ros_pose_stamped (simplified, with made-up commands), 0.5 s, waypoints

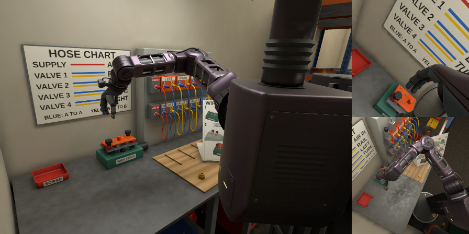R 486 -382 272, 0 1 -100, 74 -68 0, 43, tips 12 11 105, 20 67 105, 6 67 106, -8 34 56, -18 33 50. Base. Camera 203 325 497, 4 -95 -30, -100 -5 4
pose: {position: {x: 0.4860, y: -0.3825, z: 0.2721}, orientation: {x: -0.916, y: -0.401, z: -0.002, w: 0.002}}
gripper: {position: 0.0434}
thumb: {thumb_x: 0.0124, thumb_y: 0.0112, thumb_z: 0.1045}
index: {index_x: 0.0200, index_y: 0.0673, index_z: 0.1053}
middle: {middle_x: 0.0058, middle_y: 0.0672, middle_z: 0.1057}
ring: {ring_x: -0.0083, ring_y: 0.0341, ring_z: 0.0556}
little: {little_x: -0.0176, little_y: 0.0330, little_z: 0.0498}
base: {forward: 0.0000, left: 0.0000, turn_left: 0.000}

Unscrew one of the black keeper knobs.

pose: {position: {x: 0.4784, y: -0.5624, z: 0.1640}, orientation: {x: -0.971, y: -0.238, z: -0.002, w: 0.000}}
thumb: {thumb_x: 0.0125, thumb_y: 0.0109, thumb_z: 0.1046}
index: {index_x: 0.0200, index_y: 0.0674, index_z: 0.1053}
middle: {middle_x: 0.0058, middle_y: 0.0673, middle_z: 0.1057}
ring: {ring_x: -0.0083, ring_y: 0.0341, ring_z: 0.0550}
little: {little_x: -0.0174, little_y: 0.0331, little_z: 0.0494}
base: {forward: 0.0001, left: 0.0002, turn_left: 0.000}
